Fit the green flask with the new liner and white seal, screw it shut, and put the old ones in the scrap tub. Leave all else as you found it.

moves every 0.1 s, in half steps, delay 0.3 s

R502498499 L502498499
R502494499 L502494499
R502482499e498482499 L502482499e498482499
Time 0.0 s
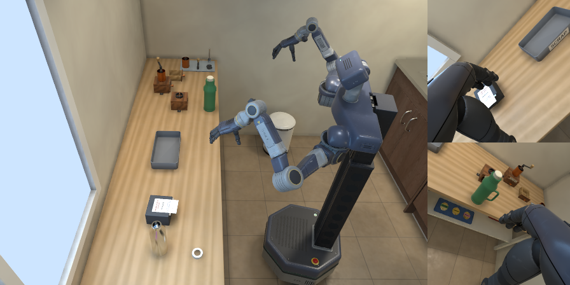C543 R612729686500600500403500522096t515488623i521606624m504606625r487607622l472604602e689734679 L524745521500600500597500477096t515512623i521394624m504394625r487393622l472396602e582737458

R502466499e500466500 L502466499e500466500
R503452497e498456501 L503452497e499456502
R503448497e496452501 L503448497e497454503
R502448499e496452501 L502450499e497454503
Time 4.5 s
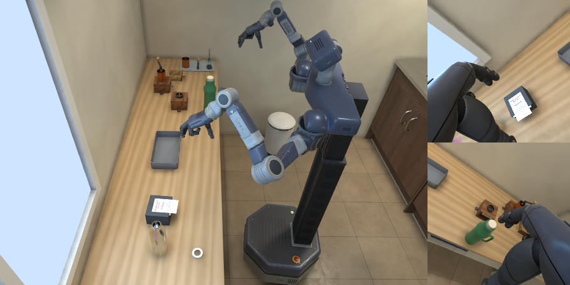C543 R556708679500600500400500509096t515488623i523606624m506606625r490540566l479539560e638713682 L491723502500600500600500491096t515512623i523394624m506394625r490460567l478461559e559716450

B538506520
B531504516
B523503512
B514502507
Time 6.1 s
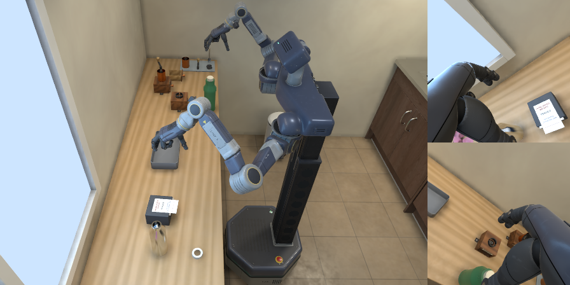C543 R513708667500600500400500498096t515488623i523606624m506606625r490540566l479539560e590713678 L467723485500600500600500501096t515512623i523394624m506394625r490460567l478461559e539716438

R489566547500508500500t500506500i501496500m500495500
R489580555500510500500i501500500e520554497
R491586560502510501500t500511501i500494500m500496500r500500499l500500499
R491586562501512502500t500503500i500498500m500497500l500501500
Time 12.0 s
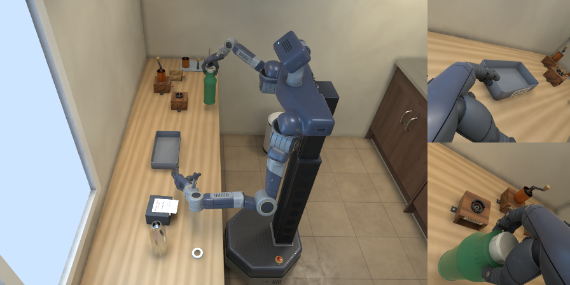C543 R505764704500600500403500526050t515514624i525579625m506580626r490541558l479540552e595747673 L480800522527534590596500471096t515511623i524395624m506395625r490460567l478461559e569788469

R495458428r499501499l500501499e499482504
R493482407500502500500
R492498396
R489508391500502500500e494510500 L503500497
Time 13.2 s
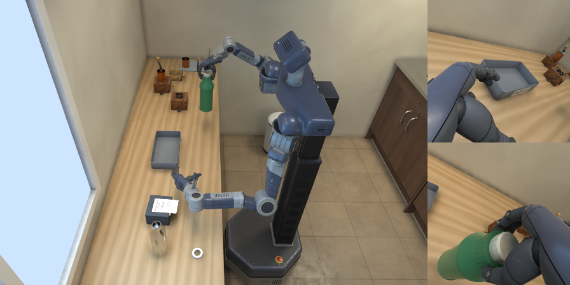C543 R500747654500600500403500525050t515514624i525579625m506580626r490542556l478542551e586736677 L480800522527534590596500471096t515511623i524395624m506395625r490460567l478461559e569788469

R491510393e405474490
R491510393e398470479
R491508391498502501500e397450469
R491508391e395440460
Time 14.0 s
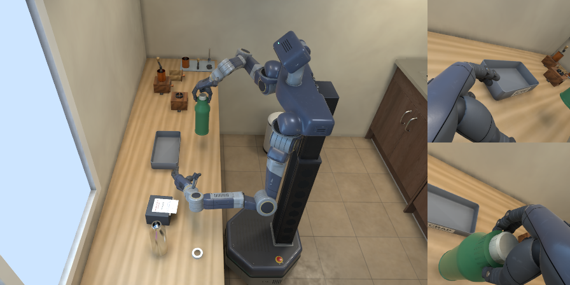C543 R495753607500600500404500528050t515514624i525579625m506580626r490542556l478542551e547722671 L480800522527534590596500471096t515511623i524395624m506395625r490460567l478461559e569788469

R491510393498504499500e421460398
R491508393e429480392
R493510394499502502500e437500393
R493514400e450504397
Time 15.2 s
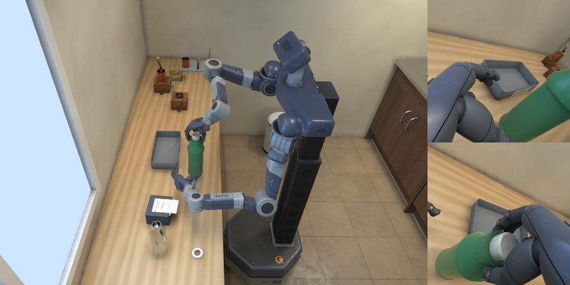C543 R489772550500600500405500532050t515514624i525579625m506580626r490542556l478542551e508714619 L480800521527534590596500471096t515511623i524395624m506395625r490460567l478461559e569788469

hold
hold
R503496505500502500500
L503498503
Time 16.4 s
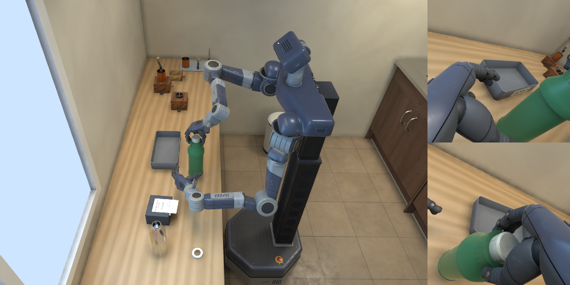C543 R489775550500600500406500533050t515514624i525579625m506580626r490542556l478542551e508715619 L481800522527534590596500471096t515511623i524395624m506395625r490460567l478461559e569789469

R502522499504500499500t505542487i496479496m500478493r500501500 L509508526
R502526499504500499500 L517514544
R502522501 L521520558
R503514503 L522520560
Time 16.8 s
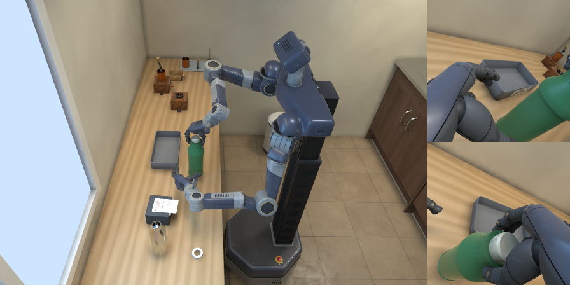C543 R489776550501600501406500533050t515514624i525579625m506580626r490542556l478542551e508715618 L481800522527534590596500471096t515511623i524395624m506395625r490460567l478461559e570789469

R503506503 L522520556
R504500501 L519518551e510506515
L517516549
L515516542
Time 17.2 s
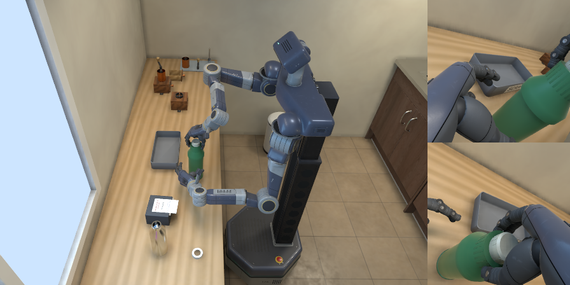C543 R489782550501600503406500533050t517514625i523579625m507579626r490543556l478542551e508718617 L484804533527534590596500471096t515511623i524395624m506395625r490460567l478461559e573792476

L516514540
R502496501t502542486 L512510530
L509504519
L504500509
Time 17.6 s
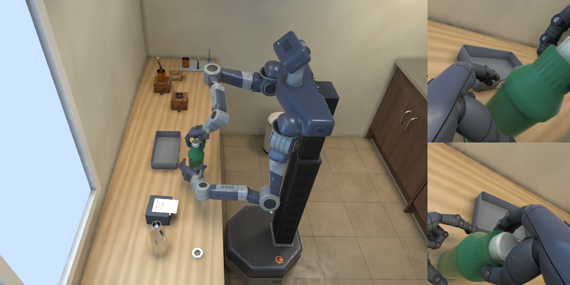C543 R489782550501600503406500533050t517514625i523579625m507579626r490543556l478542551e508719617 L487808544527534590596500471096t515511623i524395624m506395625r490460567l478461559e576793480

hold
L502500499
hold
hold
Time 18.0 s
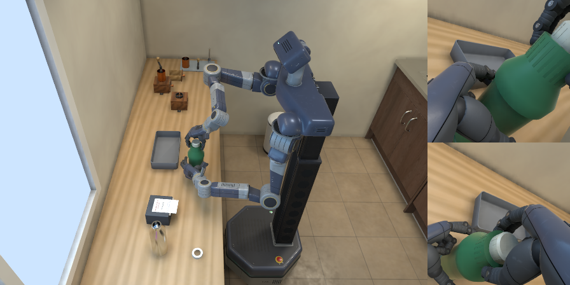C543 R489782550501600503406500533050t516514624i523579625m507580626r490543556l478542551e508719616 L489810549527534590596500471096t515511623i524395624m506395625r490460567l478461559e577794482

hold
R503496503
hold
hold
hold
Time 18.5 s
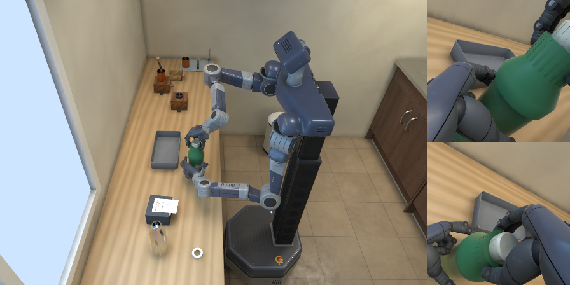C543 R489782550501600503406500533050t516514624i524579626m507580626r490543556l478542551e508719616 L489810549527534590596500471096t515511623i524395624m506395625r490460567l478461559e577794482

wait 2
Rt501542487 Lt500493501i500505501m500503500
R504498501500502500500 Lt500490501i500509501m500505500
Lt500491501m500505500
R502498501500504500500 Lt500493500i500506500m500505500
Lt500494500i500505500m500505500
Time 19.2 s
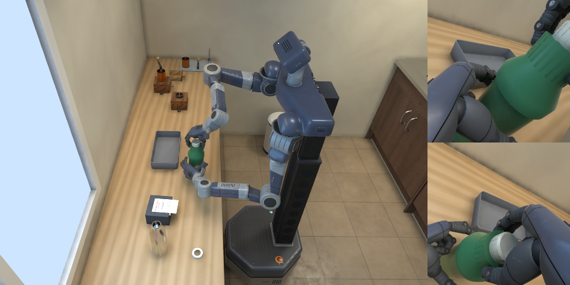C543 R489782550501600503406500533050t515514624i523579626m507580626r490543556l478542551e508719617 L489810549527534590596500471095t515508624i524398625m506396625r490460567l478461559e577794482

R503496503500504500500 Lt500494500i500505500m500505500
R503496503 Lt500493500i500501500m500505500
R502498501500502500500 Lt500498500m500505500
R502498501500504500500 Lm500505500
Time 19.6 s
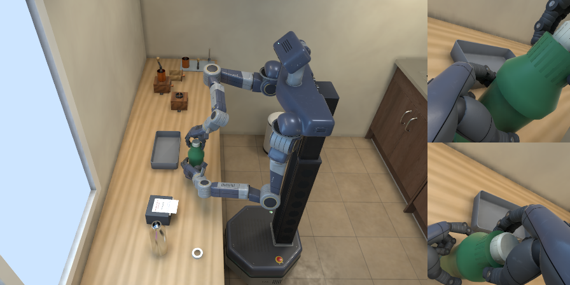C543 R489782550501600502406500535050t514514624i523579626m507580626r490543556l478542551e508719616 L489810549527534590596500471078t515498624i524407625m506403625r490460567l478461559e577794482

Lm501500500
R504498501500504500500 Lt500482500i499509501m500507500r500499498l501500499
R504498501500500500500t505542487 Lt501466497i499517501m500515499r500500497l501500497
R504496501500476500500e504490522 Lt503454491i498523499m500522497r500500497
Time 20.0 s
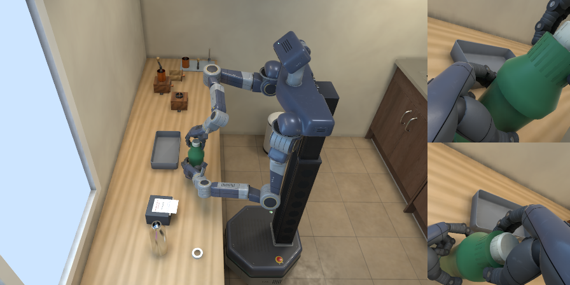C543 R489782550501600502407500538050t513514624i523579625m507580626r490543556l478542551e507719616 L489810549527534590596500471075t515497624i524406625m506407625r490460567l478461559e577794482

R502496501500448500500 Lr500500497
R503498503500420500500e521480579 Li498523499r500500497l500500498
R506496502500400500500e533478597 Lr500500497l500500498
R506496502500396500500t496542486 Lr500500497l501499498
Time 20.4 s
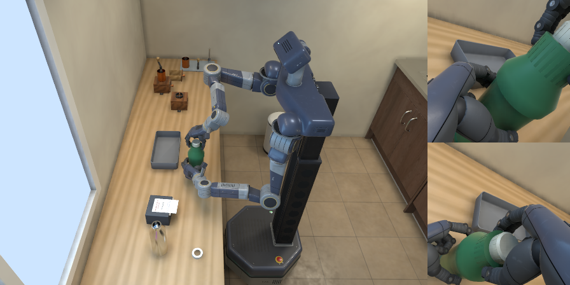C543 R489782550501600503404500527050t517514625i523579626m506579626r490543556l478542551e508719617 L489810548527534590596500471071t515494625i524408625m506408625r490460564l479461557e577794482

R504498499500398500500e542488587 L503498503r500500497l501499498
R504498499498410499500e537470560
R504498501498426499500 Lm499521497r500499498l500500498
R502498501500434500500
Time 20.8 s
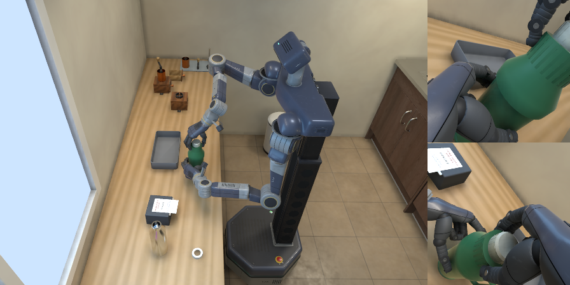C543 R489782550499600503410501456050t518514625i523579626m506579625r490543556l478542551e514715636 L489810549526534590596500472071t515494625i524408625m506408625r490460560l479460554e577795482

R502498501500436500500t500542486
R502496501500438500500 Lr499499499l500499499
R502496501500438500500
R502496499500434500500e496582499
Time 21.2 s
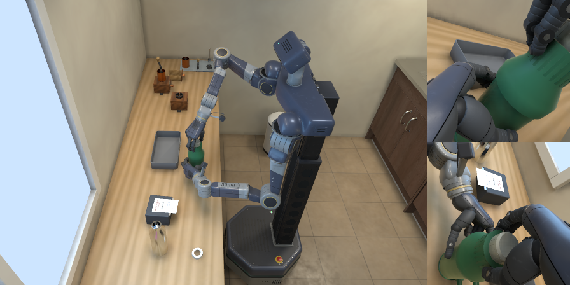C543 R489782551498600502447501415050t515514625i523579626m506579625r490543556l478542551e520711646 L489810549527534590596500471071t515494625i523408625m506408625r491459558l479460552e577794482

R502496499500424500500 Li499523499r500499499l500499499
R504498501500414500500
R504496501499406502500e467530441
R502496499499398502500
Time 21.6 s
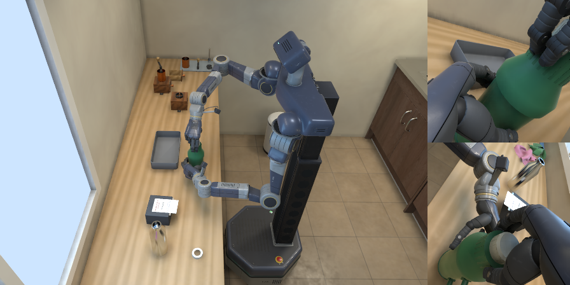C543 R489782551498600501493501400050t513514624i523579626m506580626r490543556l478542551e520722648 L489810549527534590596500471071t515494625i523408625m505408625r490459557l479459551e577794482

R502496499500392500500e456500404
R502496499502392501500
R502496499501416502500e472486415
R504496499500460500500t504542487i498479496
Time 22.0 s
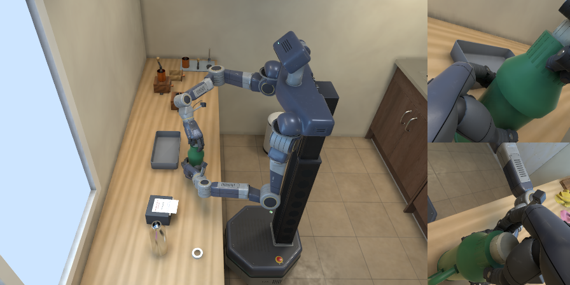C543 R489782551498600498562500421050t513514624i523579626m506580626r490543556l478542551e515732636 L489810549527534590596500471071t515494625i523408625m505408625r490458556l478458551e577794482

hold
hold
hold
R502500499499498502500t502522496i499490499m500489497
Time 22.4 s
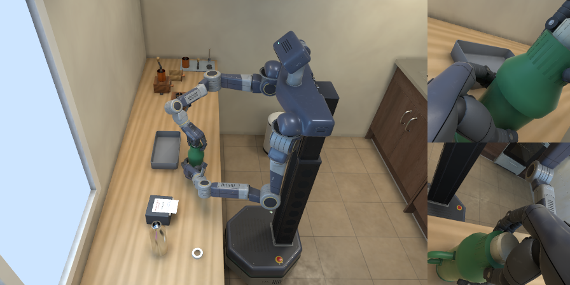C543 R489782550499600497591499459050t513514624i524579626m507579626r490543556l478542551e509730620 L489810548527534590596500471071t515494625i524408625m506408625r490458556l478458551e577794482

R502500499500496500500t499500500i499500500m500499500
R502500499500496500500t499499500i500502500m500501500
R502500501502504501500t499498500i500503500m500503500
R502500501505542505500t499498500i500504500m500504500e510498538
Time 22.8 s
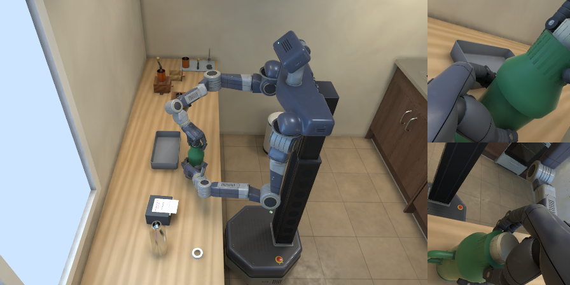C543 R489782551499600497592500460051t514513624i524579626m507580626r490543556l478542551e509730620 L489810549527534590596500471071t515494625i524408625m506408625r490458556l478458551e577794482

R504500501507582510500t500493499i500507500m500508500r500499502l500499501e522492577
R504498501510602509500t501490500i500508500m500509500r500500504l501498505
R504498501509606507500t502494500i500505500m500504500r500499504l500499504e528482570
R502498499507602504500t501499500r500497504l501498504e523462557
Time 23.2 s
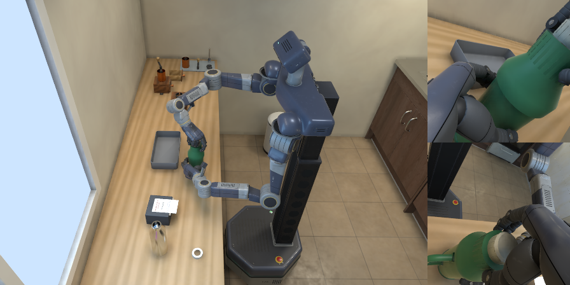C543 R489782550496600501581504442059t513510624i524583626m507583626r490543556l478542551e510730623 L489810549527534590596500471071t515494625i524408625m506408625r490458556l478458551e577794482

R501500498506600502500r500498504l500499504
R501498498504594499500t500502500r500499505l501499504e513436520
R501496498502588499500
R502500501501584498500e504432493 L502498499500500500500
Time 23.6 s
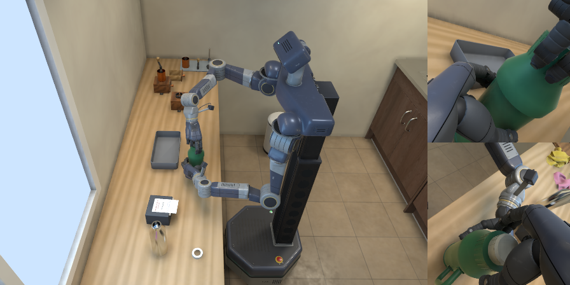C543 R489782551496599512516512402071t515503624i524589626m507589626r490540561l478539556e515724639 L489810549527534590596500471071t515494625i523408625m505408625r490458556l478458551e577794482

R502500501498580499500l500500501
R502498501498580501500e496474484
R502500501497584503500e489522488
R502498501495588505500
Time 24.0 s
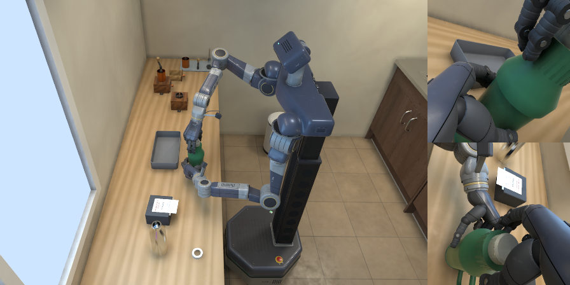C543 R489782551505599513453514413070t515504624i524589626m507589626r490540566l479539559e517710641 L489810549527534590596500471071t515494625i523408625m505408625r490458556l478458551e577794482

R502498501496594507500 L502498501
R502498501497600510500
R502500499499602512500e467508412
R502500499500604515500
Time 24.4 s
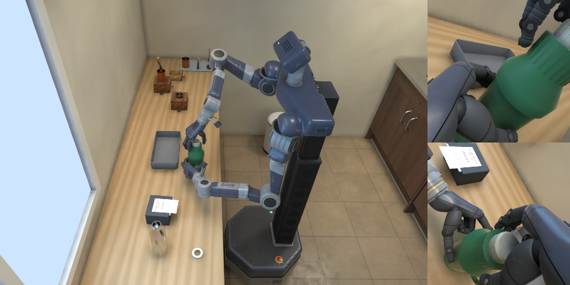C543 R489782551509599505410510458070t515504624i524589626m507589626r490540566l478539560e515709637 L489810549527534590596500471071t515494625i523408625m505408625r490458556l478458551e577794482

R504500499501580511500e480512417
R506500502503538505500
R503498503502510501500
hold
